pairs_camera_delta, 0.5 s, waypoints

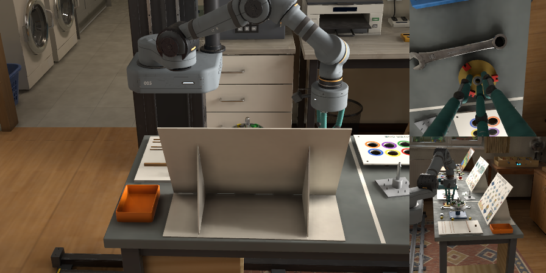R 353 35 1635, 4 89 45, -50 -37 78, 26. Base. Camera 1593, -4 -89 -45

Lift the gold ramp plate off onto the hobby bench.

position x=+0 y=+3 z=+1 rotation rx=-0.1 ry=+0.0 rz=+0.1 grip=+10 | base forward=+0 left=+0 turn_left=+0.0
